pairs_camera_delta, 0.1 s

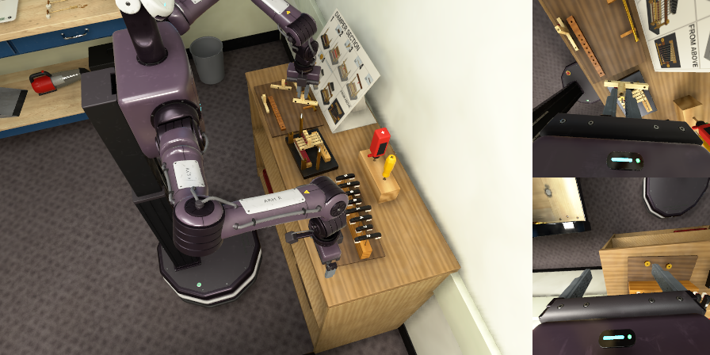R 151 210 1073, 4 55 83, -26 -80 54, 110. L 133 -304 1423, 4 55 84, 97 18 -16, 13. Base. Camera 1229, -4 -55 -83

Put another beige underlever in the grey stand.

R: position x=+0 y=+0 z=+0 | L: position x=+11 y=+38 z=-46 rotation rx=-0.8 ry=-9.3 rz=-14.9 grip=-13 | base forward=+0 left=+0 turn_left=+0.0
